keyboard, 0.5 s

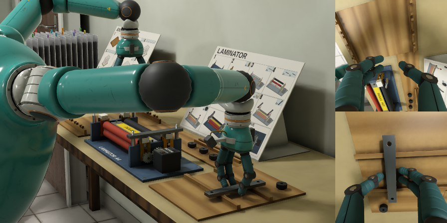R 157 480 1216, 0 100 0, -49 0 87, 32, tips 0 -25 145, 12 24 147, -12 24 147. L -124 355 1819, -1 100 0, 97 1 24, 32, tips 0 25 145, 12 -24 147, -12 -24 147. Base. Camera 1308, 0 24 97, 100 0 0

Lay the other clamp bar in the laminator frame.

R> x14 thumb 0 9 0 index 0 -8 0 middle 0 -7 0 L> x1
